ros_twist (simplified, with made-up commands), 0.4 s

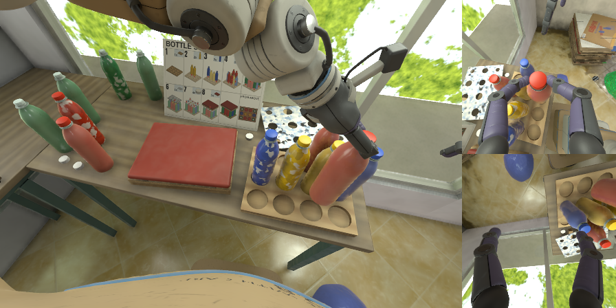R 332 -405 1127, 14 -5 -99, 29 96 0, 126, tips 0 -74 146, 0 74 147. L 344 -179 1146, 14 -75 -64, -98 -18 0, 24, tips 0 19 145, 0 -22 146. Base. Head 9 53. Camera 93 9 1389, 59 10 -80, 16 -99 0

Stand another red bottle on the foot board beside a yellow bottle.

right_twist: {linear: {x: 0.000, y: 0.000, z: 0.000}, angular: {x: 0.00, y: 0.00, z: 0.00}}
right_gripper: {position: 0.126}
right_thumb: {thumb_x: 0.000, thumb_y: 0.000, thumb_z: 0.000}
right_index: {index_x: 0.000, index_y: 0.000, index_z: 0.000}
left_twist: {linear: {x: -0.007, y: -0.032, z: -0.186}, angular: {x: 0.01, y: 0.00, z: -0.07}}
left_gripper: {position: 0.010}
left_thumb: {thumb_x: 0.000, thumb_y: 0.000, thumb_z: 0.000}
left_index: {index_x: 0.000, index_y: 0.000, index_z: 0.000}
cmd_vel: {linear: {x: 0.000, y: 0.000}, angular: {z: 0.000}}
head: {pan: 0.00, tilt: 0.00}
